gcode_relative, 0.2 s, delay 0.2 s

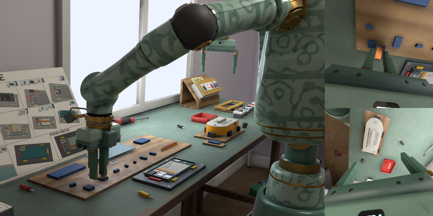R 384 -199 256, 0 1 -100, 88 48 0, 110. L 384 533 48, 1 0 -100, -6 -100 0, 23. Camera -214 1259 415, 49 -85 -20, -86 -51 5

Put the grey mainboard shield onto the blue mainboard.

T1 G91 G1 X0.1 Y0.2 Z0.0
T2 G91 G1 X-24.9 Y-37.8 Z2.2 A-0.2 B0.2 C0.9 S20.0
